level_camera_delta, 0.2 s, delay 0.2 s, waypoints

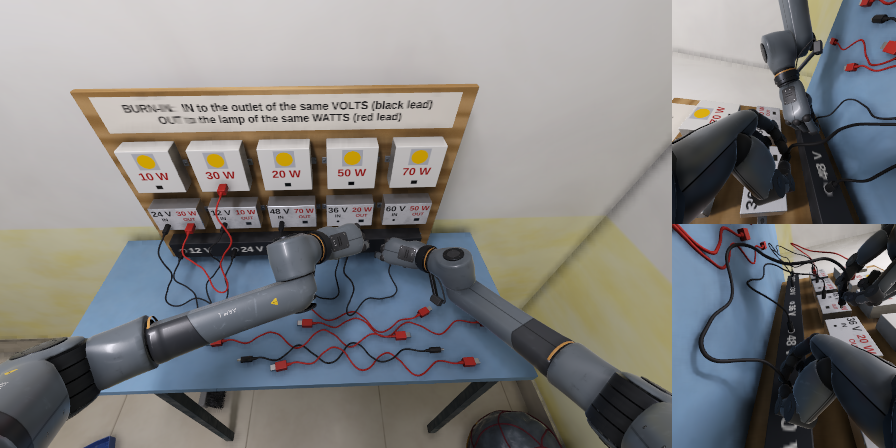R 150 656 524, -3 71 70, -97 -20 16, 0, tips 16 34 108, 24 51 108, 6 45 63, -13 42 57. L 26 547 466, 1 73 69, -96 19 -19, 2, tips 17 -32 108, 25 -57 109, 6 -45 66, -13 -42 59. Base. Camera 726, 0 72 70, 100 0 0

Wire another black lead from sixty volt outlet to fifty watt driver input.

R499502513500499500501t503514493i499490494m500500500r500499501 L500498497500499500499t501496498i499506496m500500500r500500500 B500500500
